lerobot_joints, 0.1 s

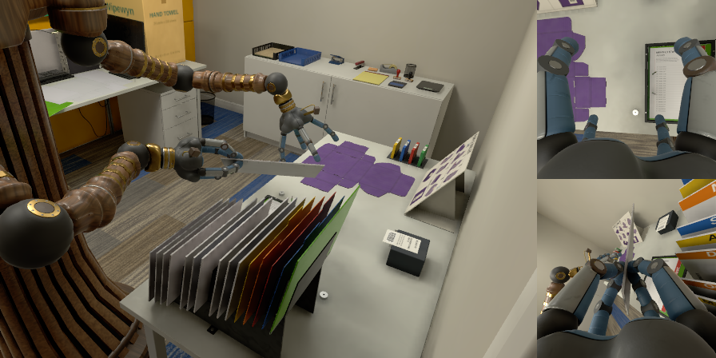R joints 19 76 -113 127 -19 -73 -76, 595 217 361, 77 62 -16, -21 0 -98, 2, tips 0 -11 178, 12 1 177, 2 11 178, -10 -1 177. L joints 85 63 -83 99 59 -68 132, 722 610 237, 54 0 -84, 44 -85 28, 195, tips 0 110 179, 110 0 179, 0 -110 179, -110 0 179. Torso joints 400. Base. Camera 988 -654 896, -27 81 -53, 93 35 6
{"right_j1.pos": 19.5, "right_j2.pos": 75.6, "right_j3.pos": -113.5, "right_j4.pos": 127.4, "right_j5.pos": -19.2, "right_j6.pos": -72.9, "right_j7.pos": -75.7, "right_grip.pos": 1, "right_thumb_x.pos": 0.0, "right_thumb_y.pos": -11.1, "right_thumb_z.pos": 178.0, "right_index_x.pos": 12.4, "right_index_y.pos": 0.7, "right_index_z.pos": 177.3, "right_middle_x.pos": 2.2, "right_middle_y.pos": 10.8, "right_middle_z.pos": 177.7, "right_ring_x.pos": -10.4, "right_ring_y.pos": -1.1, "right_ring_z.pos": 177.0, "left_j1.pos": 85.2, "left_j2.pos": 63.4, "left_j3.pos": -82.8, "left_j4.pos": 98.9, "left_j5.pos": 58.5, "left_j6.pos": -67.9, "left_j7.pos": 131.6, "left_grip.pos": 100, "left_thumb_x.pos": 0.0, "left_thumb_y.pos": 109.5, "left_thumb_z.pos": 178.9, "left_index_x.pos": 109.8, "left_index_y.pos": 0.0, "left_index_z.pos": 178.8, "left_middle_x.pos": 0.0, "left_middle_y.pos": -109.8, "left_middle_z.pos": 178.8, "left_ring_x.pos": -109.8, "left_ring_y.pos": 0.0, "left_ring_z.pos": 178.8, "t1.pos": 400.0, "forward.pos": 0.0, "left.pos": 0.0, "turn_left.pos": 0.0}

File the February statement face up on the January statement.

{"right_j1.pos": 12.2, "right_j2.pos": 66.0, "right_j3.pos": -113.3, "right_j4.pos": 120.1, "right_j5.pos": -27.4, "right_j6.pos": -81.5, "right_j7.pos": -71.5, "right_grip.pos": 0, "right_thumb_x.pos": 1.0, "right_thumb_y.pos": 12.0, "right_thumb_z.pos": 161.9, "right_index_x.pos": -18.7, "right_index_y.pos": -8.3, "right_index_z.pos": 154.2, "right_middle_x.pos": -5.4, "right_middle_y.pos": -21.2, "right_middle_z.pos": 153.7, "right_ring_x.pos": 18.6, "right_ring_y.pos": 4.9, "right_ring_z.pos": 155.9, "left_j1.pos": 85.2, "left_j2.pos": 63.5, "left_j3.pos": -82.8, "left_j4.pos": 98.9, "left_j5.pos": 58.6, "left_j6.pos": -68.0, "left_j7.pos": 131.6, "left_grip.pos": 100, "left_thumb_x.pos": 0.0, "left_thumb_y.pos": 109.8, "left_thumb_z.pos": 178.8, "left_index_x.pos": 109.9, "left_index_y.pos": 0.0, "left_index_z.pos": 178.8, "left_middle_x.pos": 0.0, "left_middle_y.pos": -109.9, "left_middle_z.pos": 178.8, "left_ring_x.pos": -109.9, "left_ring_y.pos": 0.0, "left_ring_z.pos": 178.8, "t1.pos": 399.3, "forward.pos": -0.1, "left.pos": -0.1, "turn_left.pos": 0.0}
